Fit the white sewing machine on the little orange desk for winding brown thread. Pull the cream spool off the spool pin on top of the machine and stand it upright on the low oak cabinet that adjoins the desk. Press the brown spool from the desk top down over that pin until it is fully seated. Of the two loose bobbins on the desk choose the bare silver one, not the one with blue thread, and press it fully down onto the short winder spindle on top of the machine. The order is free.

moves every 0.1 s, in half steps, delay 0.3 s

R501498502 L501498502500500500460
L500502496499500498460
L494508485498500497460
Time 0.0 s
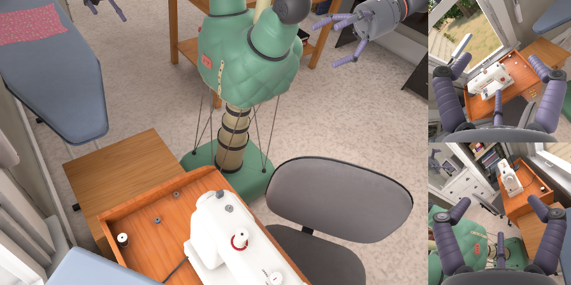C550 R435607465556527422419500442102e453533553 L569583397412535468466502594102e574507465

L487520464497500490500
L478532444497498486460
R503496501 L469546419496498480467
L462558402493496474500
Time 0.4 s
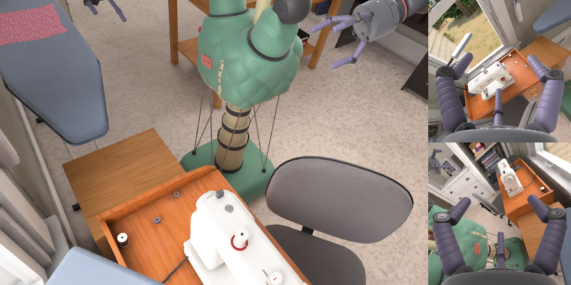C550 R435607465556527422419500442102e453533553 L568584395413536468466502594093e574507465

L457564389491496471500
L454568384491496471500
L453570382492498470500
L451570383492498470500
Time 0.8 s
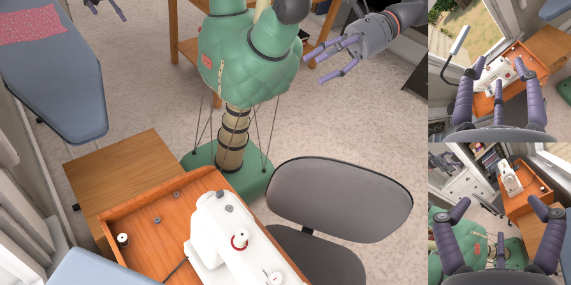C550 R435607465556527422419500442102e453533553 L563592382417545466466509594053e580508462

L451572383494500469500
L451570383494500469500
L452572385494500469500
L450572386494500469500
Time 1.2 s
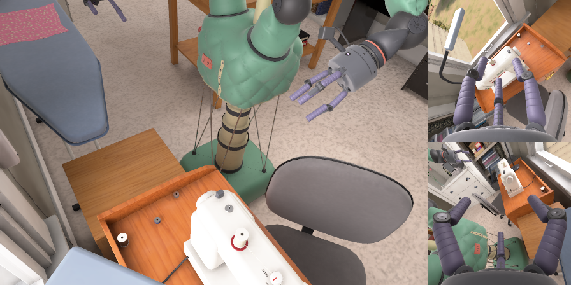C550 R435607465556527422419500442102e453533553 L555603363425556464468518593052e586512452

L449576389494500469500
L448576390497500470500
L447580392498502471500
L445580393499502473500
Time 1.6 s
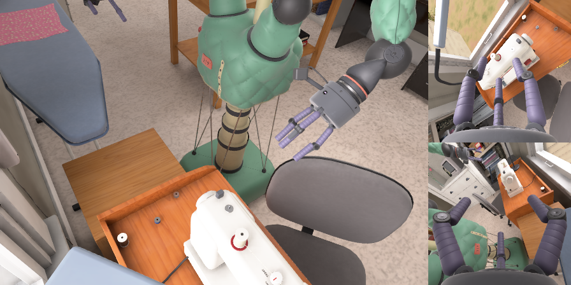C550 R435607465556527422419500442102e453533553 L547616345436567464473524593052e588518437

L449582405499502478500
L452580422499502482500
L462570443
L469556465499500494500
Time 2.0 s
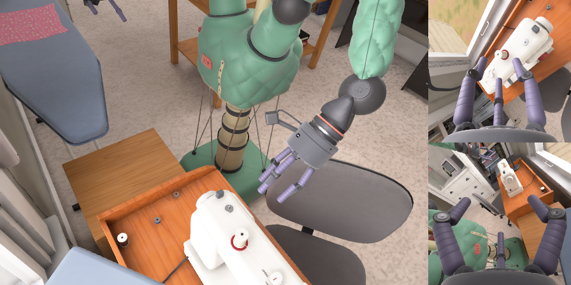C550 R435607465556527422419500442102e453533553 L539629327446577465479528594052e584528420

L481536483
L490518494
hold
hold
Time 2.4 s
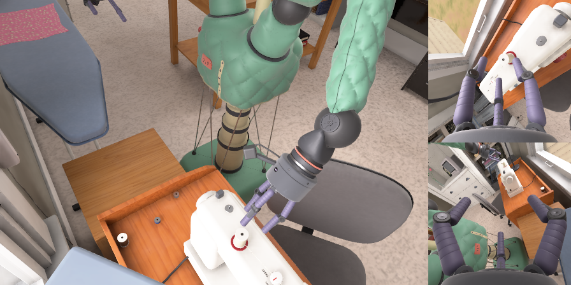C550 R435607465556527422419500442102e453533553 L532640318451580465482529594052e578538408

hold
hold
hold
hold
L503494505
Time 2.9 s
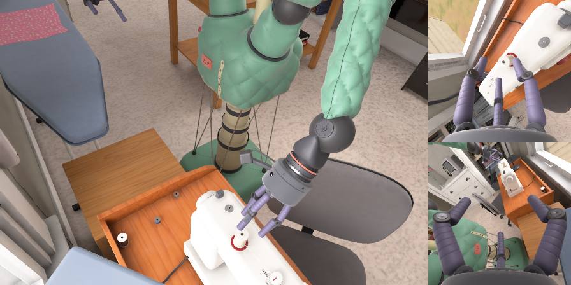C550 R435607465556527422419500442102e453533553 L531642317451580465481530594052e577540406

hold
hold
L500494504
L500494504
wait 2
L498504501
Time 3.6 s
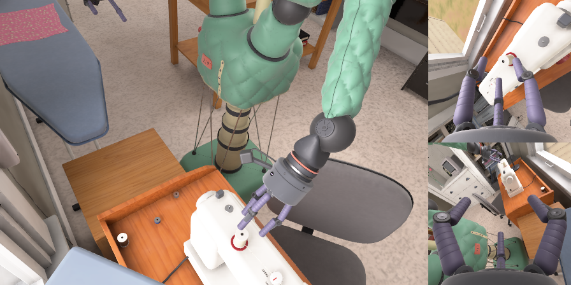C550 R435607465556527422419500442102e453533553 L532642317451580465481530594052e578540406

L495516498
L487532493
L482544492
L481544490
L483540489497498499500
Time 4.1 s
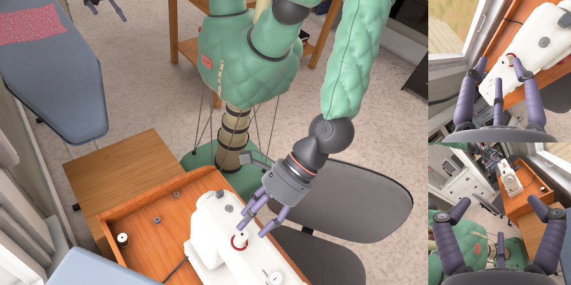C550 R435607465556527422419500442102e453533553 L531643317451580465481530594052e577540406

L483532491
L487524493
L491514496
L496506500500500500500
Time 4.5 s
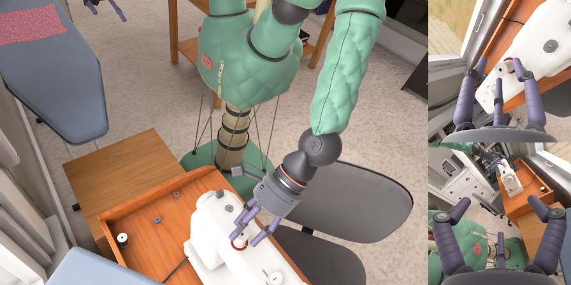C550 R435607465556527422419500442102e453533553 L528651315451580465481530594052e576546402

hold
L499498503500500500470
hold
hold
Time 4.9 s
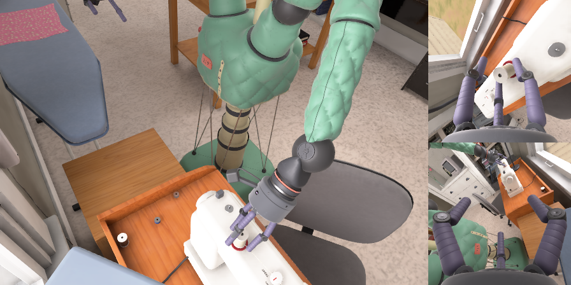C550 R435607465556527422419500442102e453533553 L527654314452580464481530593052e574548400

hold
hold
hold
hold
hold
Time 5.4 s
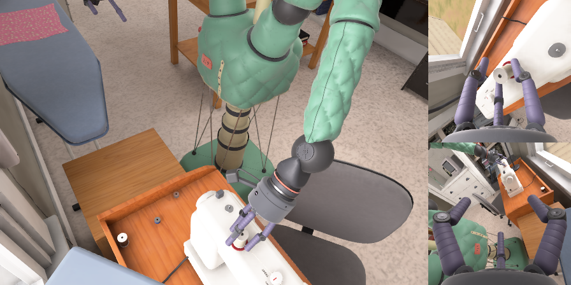C550 R435607465556527422419500442102e453533553 L526654313452580464481530593039e574549400

L502494503
L502484503
L502474503
L500460504
L500452504
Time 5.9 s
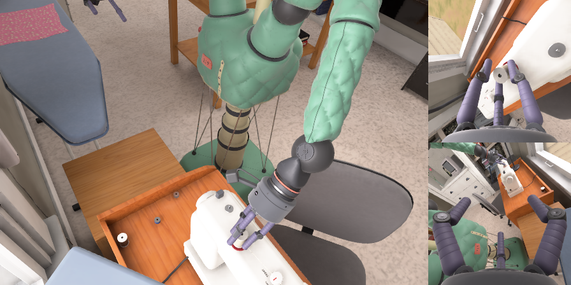C550 R435607465556527422419500442102e453533553 L526654314452580464481530593033e574549400

L499444503
L501442502
L502448503
L502456503
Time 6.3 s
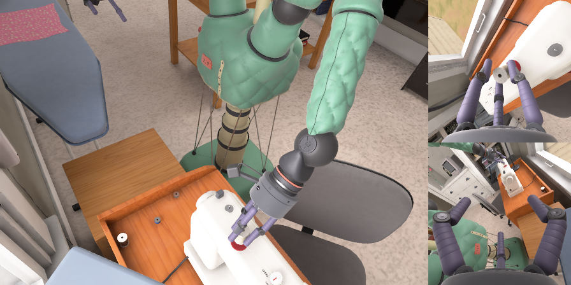C550 R435607465556527422419500442102e453533553 L526649314452580464481530593033e574546402

hold
L501482502
L500492504
hold
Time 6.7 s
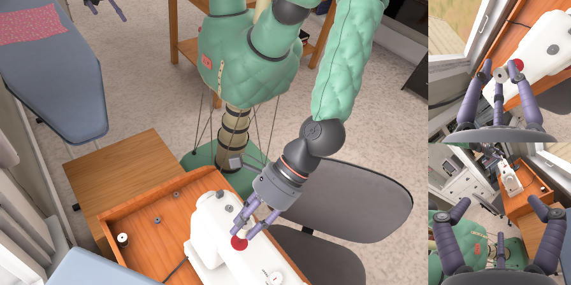C550 R435607465556527422419500442102e453533553 L527641314452580464481530593033e575542404

hold
hold
L492496514500506500500
L483496528500510500500
L466494551500520500500
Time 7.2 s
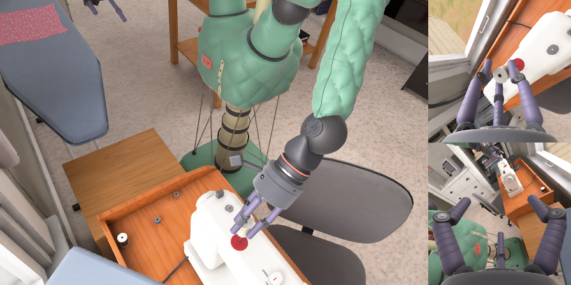C550 R435607465556527422419500442102e453533553 L526640314452580464481530593033e575541405

L451494573500528500500
L435492593500536500500
L424496611500544500500
L419504618500548500500
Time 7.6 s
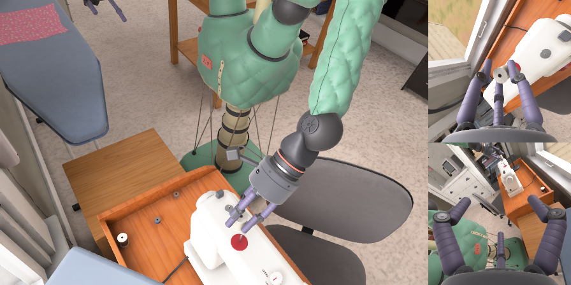C550 R435607465556527422419500442102e453533553 L523640318450580468487530594033e575540406

L418512621501550502500
L423528621501542502500
L426540619501534502500
L430556617500526500500
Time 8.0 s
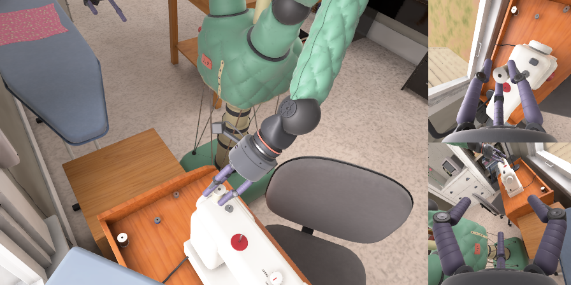C550 R435607465556527422419500442102e453533553 L511640335444580480509530595033e573536410

L434568612500522500500
L438576607500520500500
L442582606500518500500
L444586605500518500500
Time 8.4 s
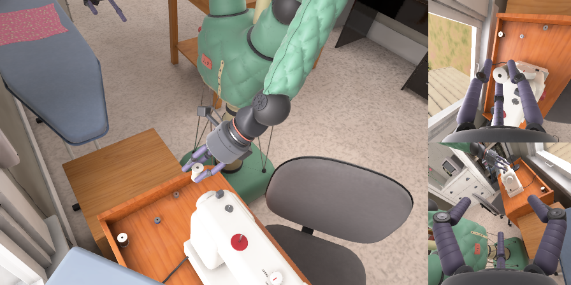C550 R435607465556527422419500442102e453533553 L499648353441580491527530591033e569536411

L445588604500518500500
L446588601500518500500
L448592600500518500500
L448596595500518500500
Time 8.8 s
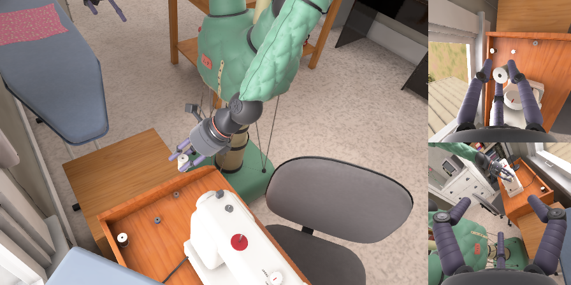C550 R435607465556527422419500442102e453533553 L489661370440580497537530588033e563541410

L451600593501516502500
L454604590500512500500
L456608586498508501500
L458610581
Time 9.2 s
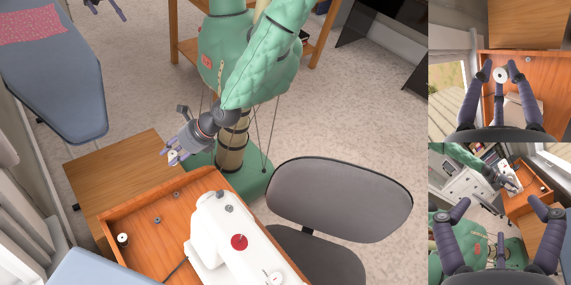C550 R435607465556527422419500442102e453533553 L480677385440580504545530584033e555551409

L462614576
L465618572e454616528
L468620570500500500500
L471622567
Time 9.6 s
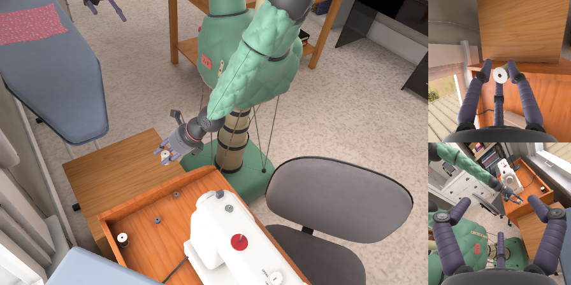C550 R435607465556527422419500442102e453533553 L473695398440580507549530582033e547566411

L470624565
L470624565
L471622562498500501500
L476614555
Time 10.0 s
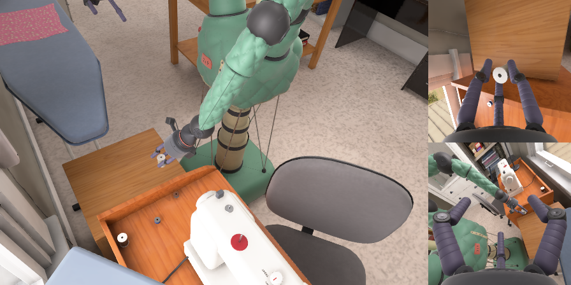C550 R435607465556527422419500442102e453533553 L467714409441580507550530581033e540584415

L480604546
L487590530
L494576517
L497558506
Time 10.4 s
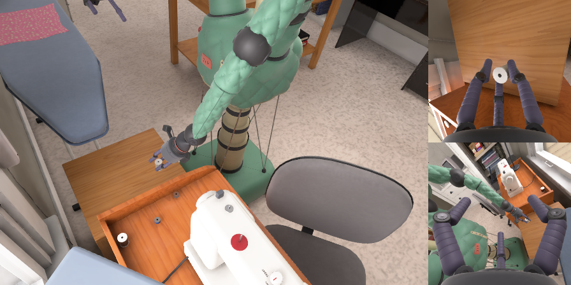C550 R435607465556527422419500442102e453533553 L463734419441580508550530581033e534603421

L499542503
L500528500
L502520499500500500500
hold
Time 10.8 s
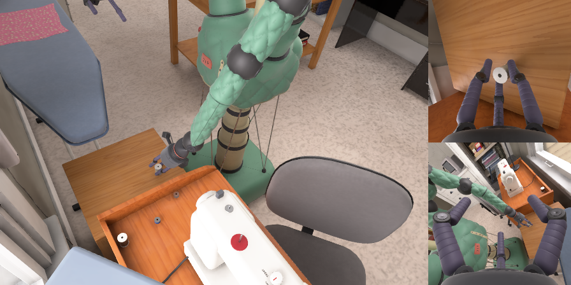C550 R435607465556527422419500442102e453533553 L461747422440580507550530581033e532617425

L502504499
hold
hold
L501500502500500500519
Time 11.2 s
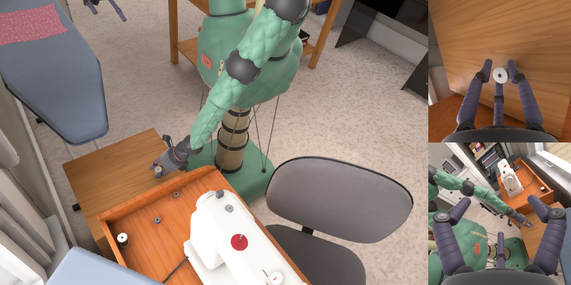C550 R435607465556527422419500442102e453533553 L461750422440580507550530581033e531621425

hold
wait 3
L502496499
L503494501
L507484501
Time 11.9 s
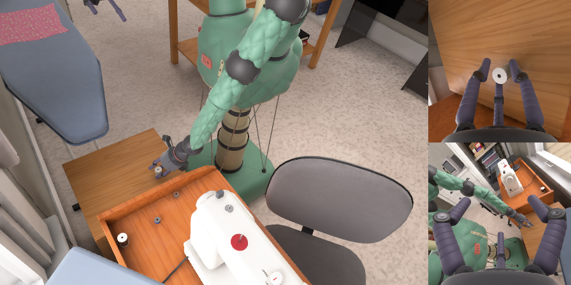C550 R435607465556527422419500442102e453533553 L461751422441580507550530581047e531622425

L513470499
L521450497
L523436496
L508424489
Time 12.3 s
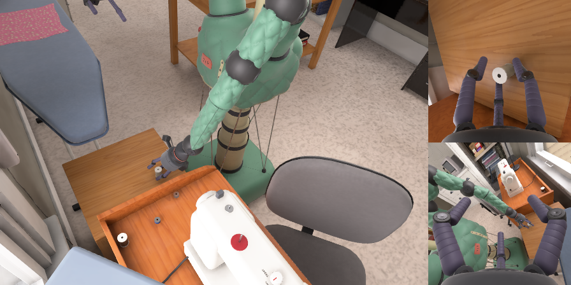C550 R435607465556527422419500442102e453533553 L461750422440580507550530581052e532621425

L486420483
L453416469
L428414458
L414410445501498502500
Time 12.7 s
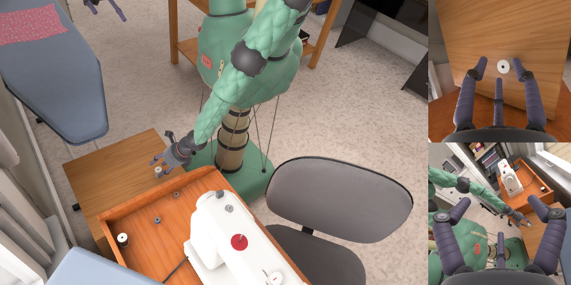C550 R435607465556526422419500442102e453533553 L464742421440580507550530581052e534612424

L415408433
L427408417501494502500
L441412402500492504500
L459418390500490504500
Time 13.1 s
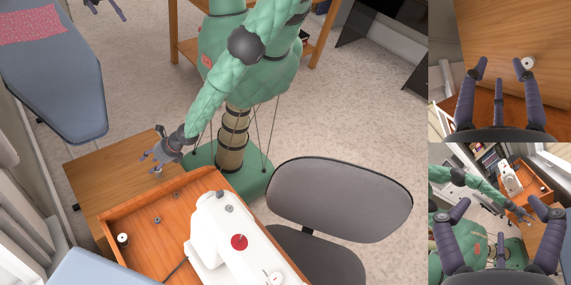C550 R435607465556527422419500442102e453533553 L455729415440580507550530581052e529602421

L476422378500488504500
L493432371500486504500
L507444368499482507500
L521460369499474510500
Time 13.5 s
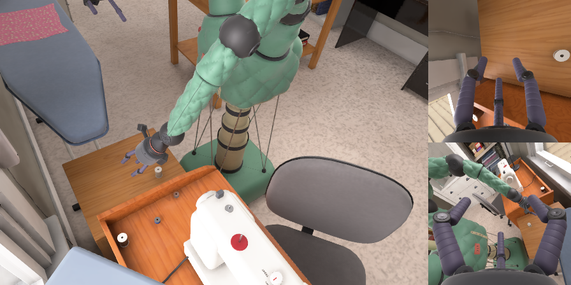C550 R435607465556527422419500442102e453533553 L444715400439579505546531583052e524592412

L532472372498464513500
L543486375495456516500
L551494378495454516500e545538502
L557502381495452516500e541548504
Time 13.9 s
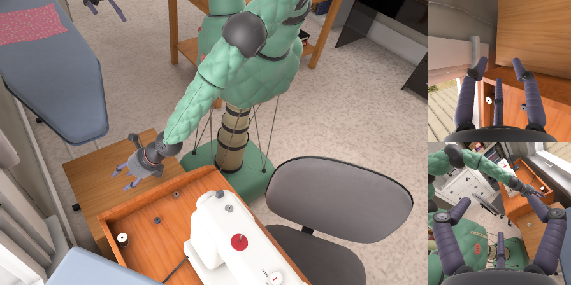C550 R435607465556527422419500442102e453533553 L443706379436577499537532587052e526587404

L557506381495454516500e536554503
L543518396494460515500e523560503
L523528414495468512500e504570500
L503536443e492564498
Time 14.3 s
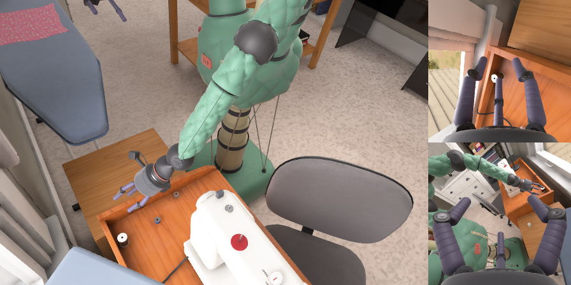C550 R435607465556527422419500442102e453533554 L450705359432571481512536593052e534591403

L490534466e486556499
L488522486
hold
hold
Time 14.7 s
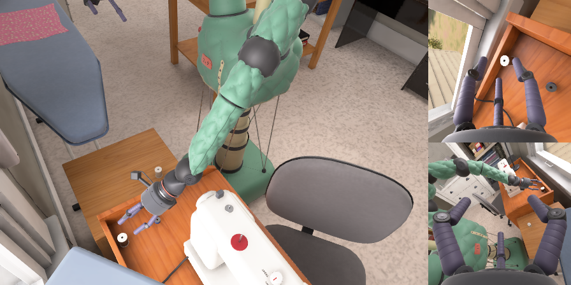C550 R435607465556527422419500442102e453533554 L455709344432566467492537592052e536601403

hold
hold
hold
L497504499
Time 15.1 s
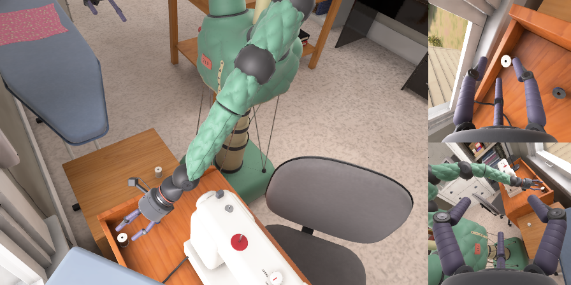C550 R435607465556527422419500442102e453533554 L454712342433566466490538592052e535605403

L492514498
L484528495
L478536494
L476538493500498500500
L477534492
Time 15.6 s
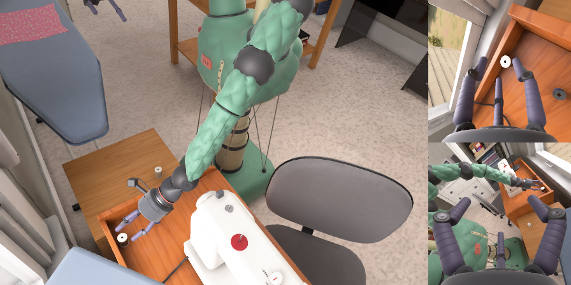C550 R435607465556527422419500442102e453533554 L453713342433566466490538592052e534606403

L480528493
L484520493
L489512497
L495504498
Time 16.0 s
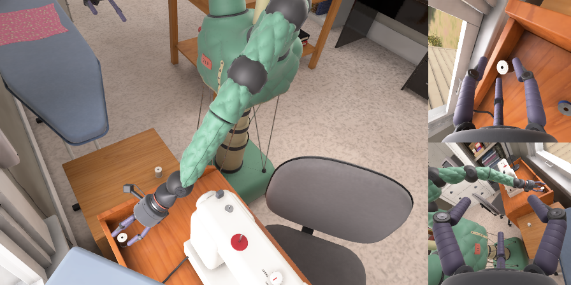C550 R435607465556527422419500442102e453533554 L449720341433566466490538592052e531613403

hold
L500496500500500500469
hold
hold
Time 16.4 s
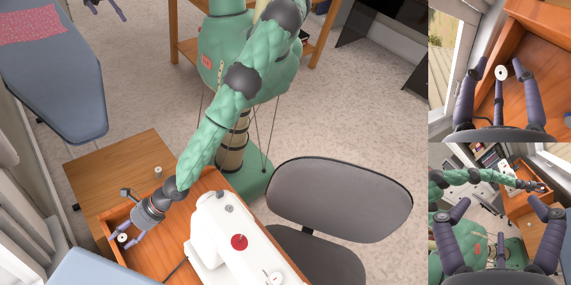C550 R435607465556527422419500442102e453533554 L447723339433566466490538592052e529617403

hold
hold
hold
L502494503
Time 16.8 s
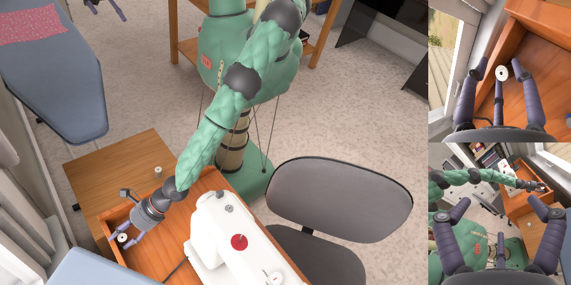C550 R435607465556527422419500442102e453533554 L447723339433566466490538592044e529618402

L502486503
L504476503
L510460506
L519446510
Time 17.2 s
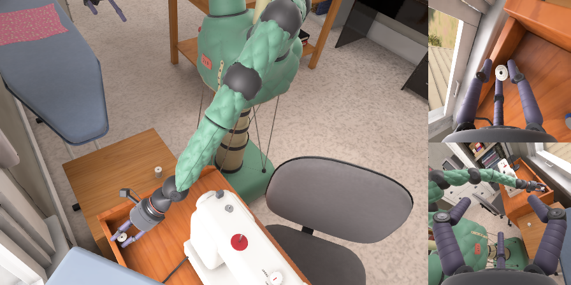C550 R435607465556527422419500442102e453533554 L447723339433566466490537592033e529618402

L529440518
L534438520
L531448519
L524460514
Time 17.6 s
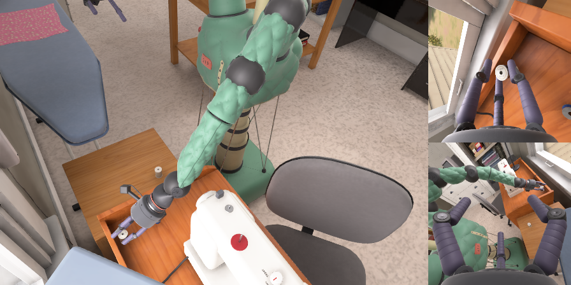C550 R435607465556527422419500442102e453533554 L449717340433566466490538592033e530613403

L515476510
hold
hold
hold
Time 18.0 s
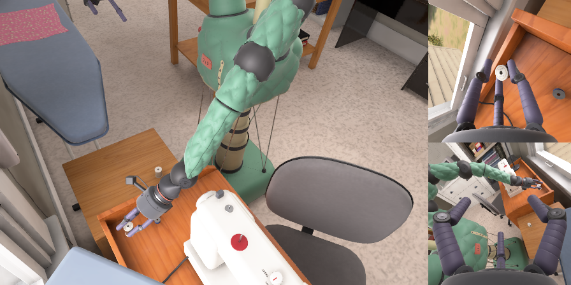C550 R435607465556527422419500442102e453533554 L453710342433566466490538592033e534604404

hold
hold
L501494502
L502494499
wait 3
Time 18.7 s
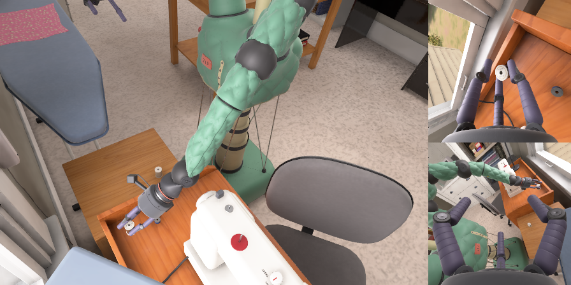C550 R435607465556527422419500442102e453533554 L454709343433566466490537592033e535602404

L506484506
L509470511
L516444521
L523422533
L530398541
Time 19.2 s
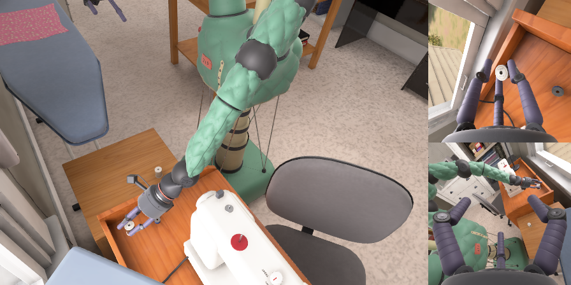C550 R435607465556527422419500442102e453533554 L454709343433566466490537592033e535602404

L537382546
L544372542
L552370535
L562372516
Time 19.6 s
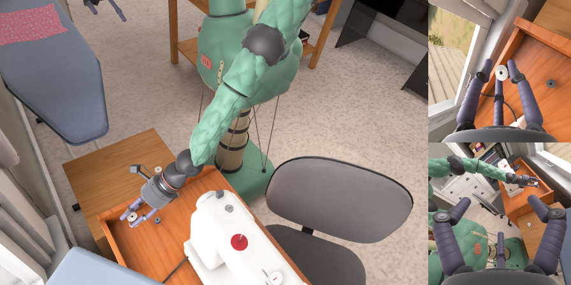C550 R435607465556527422419500442102e453533554 L457698346433566465490538592033e539591407

L572378499
L584388474
L590396457
L595406440
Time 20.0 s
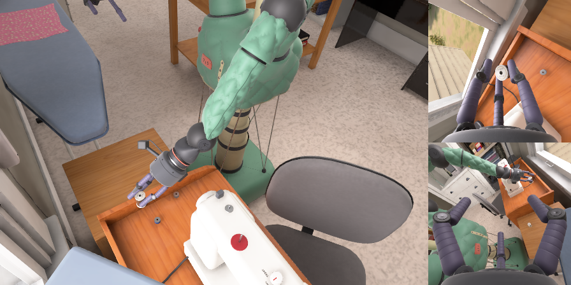C550 R435607465556526422419500442102e453533553 L464678352433566465490538592033e547572413

L597414432
L599420427
L601422426
L603424427
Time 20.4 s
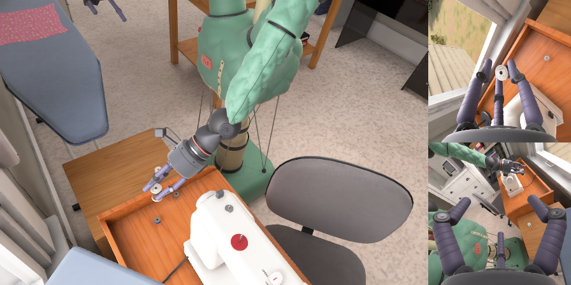C550 R435607465556527422419500442102e453533553 L478661346433566465490538592033e557556411

L610430430500498500500
L616438433500492500500
L621448437500484500500
L625458442500478500500
